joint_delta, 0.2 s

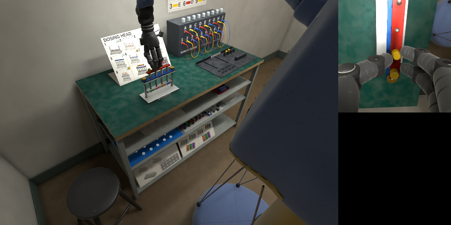R joints 115 14 -116 99 -70 26 -2, 729 28 1000, -9 -3 -100, -99 8 9, 12, tips 0 -15 177, 15 18 179, -15 21 178. Torso joints 670. Base. Camera 25 554 1474, 54 -49 -68, -67 -74 -1

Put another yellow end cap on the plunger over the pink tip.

R507502504501495507498506t500497500i500504500m500505500 B500500500
